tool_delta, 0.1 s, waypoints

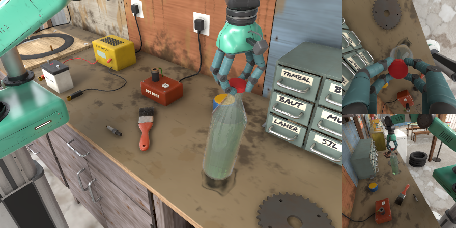R 132 338 576, 2 100 1, -95 2 -32, 21, tips 20 -19 145, 18 18 143, -18 15 142, -18 -17 143. Camera 643, -3 58 81, 100 6 0

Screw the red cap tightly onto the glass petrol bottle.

R501499525498501503484t498524489i500470486m500469486r500533485
